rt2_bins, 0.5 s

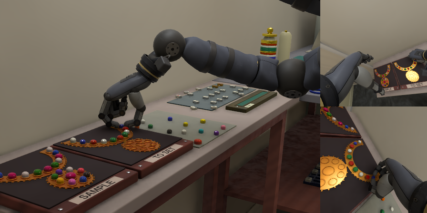R 677 -183 19, 0 0 -100, 93 36 0, 4, tips 17 32 106, 19 58 107, 6 45 63, -10 42 57, -22 42 51. L 611 11 365, 0 0 -100, -100 0 0, 96, tips 15 12 123, 21 -106 124, 4 -106 125, -13 -107 122, -28 -104 102. Camera 264 829 360, 29 -92 -25, -95 -31 4

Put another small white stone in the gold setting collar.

0 128 123 142 128 128 128 231 128 127 128 128 132 128 128 127 136 128 126 133 129 126 132 128 128 128 128 128 128 0 128 128 128 128 128 128 128 128 128 128 128 128 128 128 128
